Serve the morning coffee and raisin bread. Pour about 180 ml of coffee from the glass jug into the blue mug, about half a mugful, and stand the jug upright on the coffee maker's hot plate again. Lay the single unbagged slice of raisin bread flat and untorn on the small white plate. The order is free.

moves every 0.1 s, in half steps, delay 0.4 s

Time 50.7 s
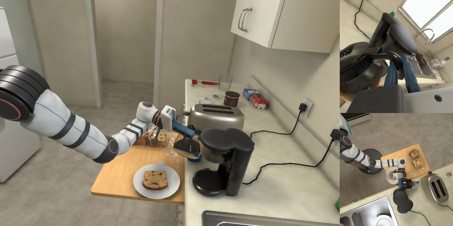C527 R530604412587521456492417445014e456595375

R501486511486498507500
R500488509487500506500
R501490506488500503500
R501490506490498502500
R499490507493498503500
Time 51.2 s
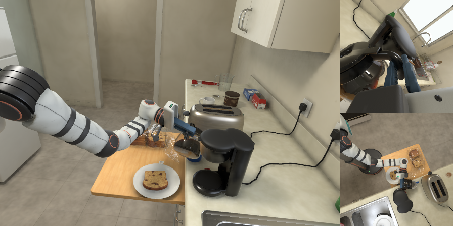C527 R532602414586520454496411455014e456593379

R498490505493500503500
R498490505491500504500
R501490506491500504500
R501490506492500502500
R501490506492500502500
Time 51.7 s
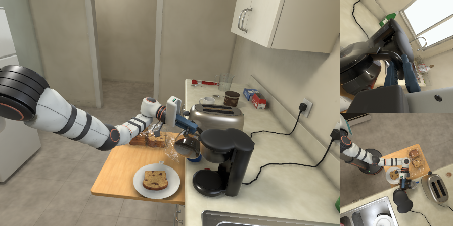C527 R533601417586519452501406466014e455591384

R500490504491498504500
R498490505491498504500
R498490505495500503500
R500492504495500503500
R500492504492500502500
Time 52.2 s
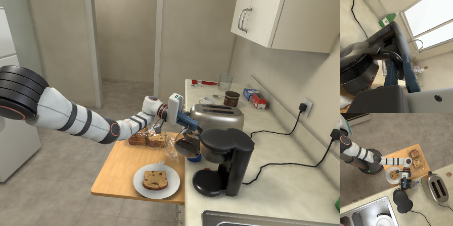C527 R534599419585517450504403475014e455588389

R500494504492500502500
R498494505495500503500
R497492504495500503500
R497492504493500503500
R500492504493500503500
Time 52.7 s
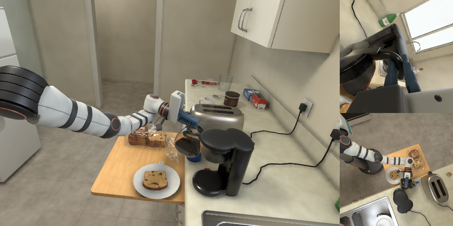C527 R535598422584515448508402484014e454584393

R500492504493498503500
R500492504493498503500
R498490505495500503500
R497492504495500503500
R498494501496500502500
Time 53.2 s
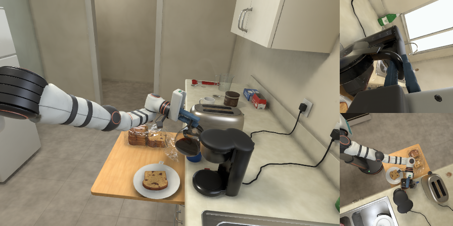C527 R535597423584515447511401490014e454580396

hold
hold
hold
R496494495
hold
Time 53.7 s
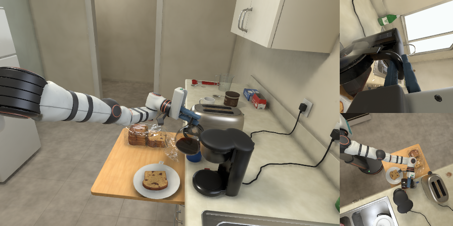C527 R536596425584514447514401496014e454575400

hold
R496498495
R494498492504500498500
R491502485513500494500
R489506476520500491500
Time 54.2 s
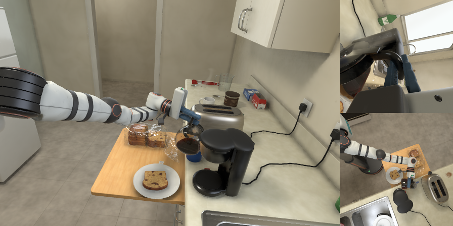C527 R536596425584514447514401496014e454576400

R486510469525500488500
R485510467527502487500
R485510467529502486500
R486512471531502486500
R487512473529502486500
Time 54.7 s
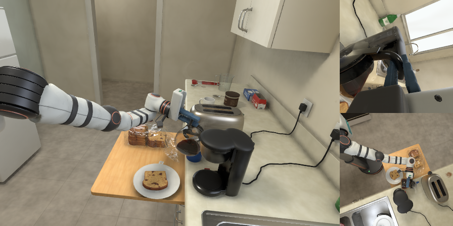C527 R535597423584516449510401486014e454582394

R489510476525502488500
R490506483520500491500
R492502488513500494500
R495500494507502497500
hold
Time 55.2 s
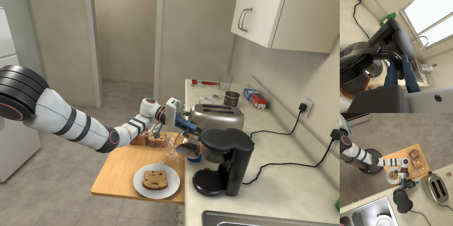C527 R532602415587520454498410456014e456594379

hold
hold
hold
hold
R496496497
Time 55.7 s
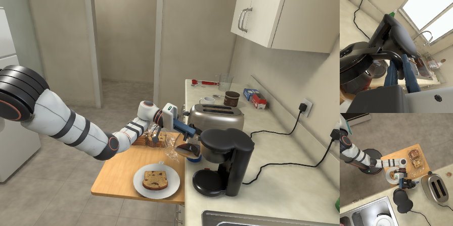C527 R531603413587520455494414449014e456594377

hold
hold
R496498495504500498500
R494502492509500496500
R492506484514500493500
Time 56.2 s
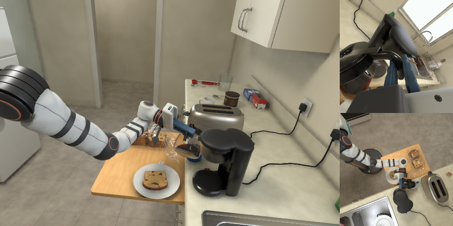C527 R531603413587521455494414449014e456595377

R489512476521500493500
R487518473528500489500
R485520467533500485500
R484524466535502486500
R484528466535502486500
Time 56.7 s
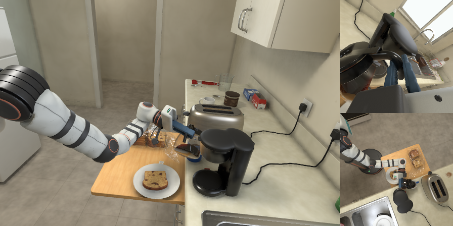C527 R530605411588521457491419442014e457596371

R481532465533500487500
R479536464533498487500
R474536459536498488500
R468538455538496487500
R465540448536492488500
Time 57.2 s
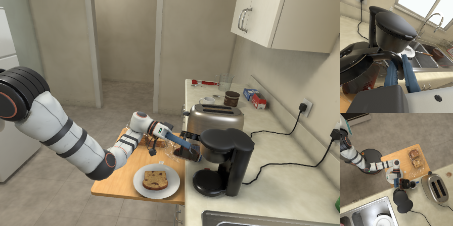C527 R527611403591522464483441421014e457599360

R469538444533488489500
R486534442527486492500
R505532445522486494500
R526526457514490496500
R542518472508492498500
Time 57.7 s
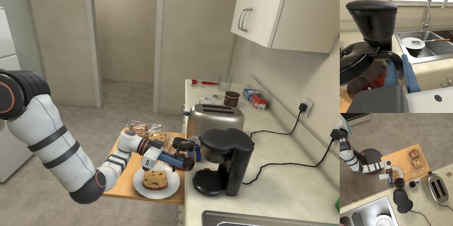C527 R519624390595520478483476404014e455599336

R545512488
R546506499
R542502505
R538502506
R540500506
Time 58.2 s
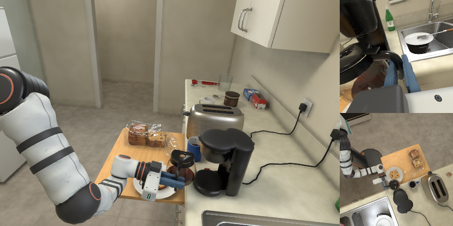C527 R525631378598518492493492401014e461590325

R542500505500500500500
R545500506
R547500507
R545498506
R537500505498500501500
